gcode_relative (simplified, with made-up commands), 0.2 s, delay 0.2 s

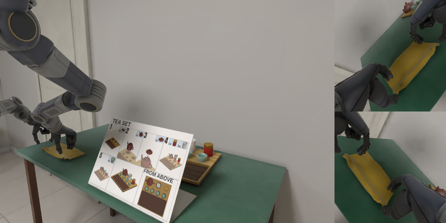R 443 84 57, 0 0 -100, 99 11 0, 45, tips 15 17 124, 24 76 126, 6 77 125, -10 40 66, -21 39 59. L 480 279 58, 0 -1 -100, -88 47 -1, 44, tips 15 -17 124, 24 -76 125, 6 -76 125, -10 -40 66, -21 -39 59. Base. Camera -260 -769 470, 89 39 -22, 41 -91 0

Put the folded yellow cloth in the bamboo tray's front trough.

T1 G91 G1 X0.5 Y0.3 Z-16.3 A-0.1 B0.2 C-0.3 S44.9
T2 G91 G1 X0.5 Y-1.4 Z-16.9 A0.0 B0.0 C-0.4 S44.1
